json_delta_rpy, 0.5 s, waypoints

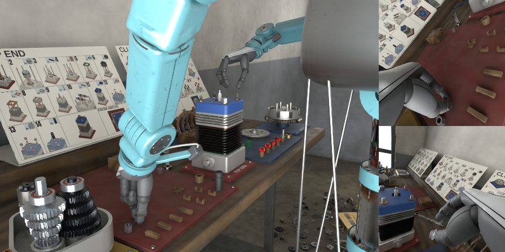R 515 -30 210, -32 39 -86, 52 84 19, 21, tips 15 29 125, 21 65 125, 4 65 125. L 261 435 15, 0 0 -100, -100 9 0, 0, tips 16 -37 124, 16 -60 125, 7 -43 71. Base. Camera -312 704 340, 80 -55 -23, -57 -82 -1

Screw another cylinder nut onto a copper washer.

{"right": {"position": {"x": 0.2, "y": 0.1, "z": -0.3}, "rotation": {"roll": -0.2, "pitch": -0.2, "yaw": -0.1}, "thumb": {"thumb_x": 0.5, "thumb_y": 0.6, "thumb_z": -0.3}, "index": {"index_x": 0.0, "index_y": 0.1, "index_z": 0.0}, "middle": {"middle_x": 0.0, "middle_y": 0.2, "middle_z": 0.1}}, "left": {"position": {"x": -1.3, "y": -1.6, "z": 8.9}, "rotation": {"roll": 0.0, "pitch": 0.5, "yaw": 0.9}, "thumb": {"thumb_x": 0.9, "thumb_y": -11.6, "thumb_z": -3.5}, "index": {"index_x": 1.8, "index_y": 13.0, "index_z": -4.6}, "middle": {"middle_x": -0.1, "middle_y": -0.2, "middle_z": -6.0}}, "base": {"forward": 0.3, "left": -0.3, "turn_left": 0.0}}
